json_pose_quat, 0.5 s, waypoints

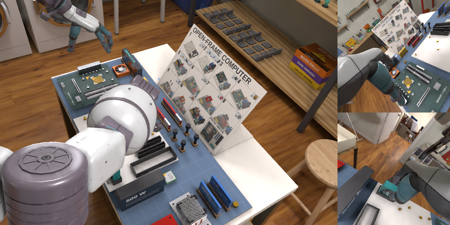R 612 -214 95, 0 0 -100, -99 -12 0, 19, tips 22 38 153, 29 76 154, 6 77 154. L 678 250 178, 1 0 -100, -95 31 -1, 119, tips 22 14 152, 30 -130 154, 6 -130 154. Camera 501 -738 926, 33 58 -75, 91 -41 8
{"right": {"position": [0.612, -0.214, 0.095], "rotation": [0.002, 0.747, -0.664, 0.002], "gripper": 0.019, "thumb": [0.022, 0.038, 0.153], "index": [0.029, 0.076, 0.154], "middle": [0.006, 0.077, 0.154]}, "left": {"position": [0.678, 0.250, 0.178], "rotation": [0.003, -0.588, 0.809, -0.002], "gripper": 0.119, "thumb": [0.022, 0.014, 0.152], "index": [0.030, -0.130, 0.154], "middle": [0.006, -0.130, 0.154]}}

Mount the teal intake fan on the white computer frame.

{"right": {"position": [0.612, -0.214, 0.089], "rotation": [-0.003, 0.745, -0.668, 0.002], "gripper": 0.018, "thumb": [0.022, 0.037, 0.153], "index": [0.029, 0.078, 0.154], "middle": [0.006, 0.078, 0.154]}, "left": {"position": [0.679, 0.250, 0.178], "rotation": [0.005, -0.587, 0.809, 0.000]}}
